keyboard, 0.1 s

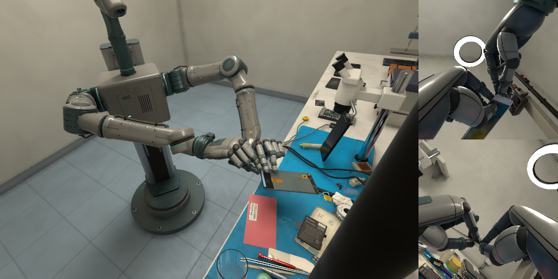R 91 400 365, 68 55 -48, 53 -83 -19, 0, tips 16 42 122, 17 53 120, 7 33 71, -8 29 64, -17 31 56. L 125 413 367, 8 1 -100, 5 100 1, 0, tips 16 -42 120, 24 -54 121, 3 -51 120, -8 -29 64, -17 -31 56. Camera 582, -4 63 77, 100 7 0

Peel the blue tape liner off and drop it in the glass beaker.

R> r1
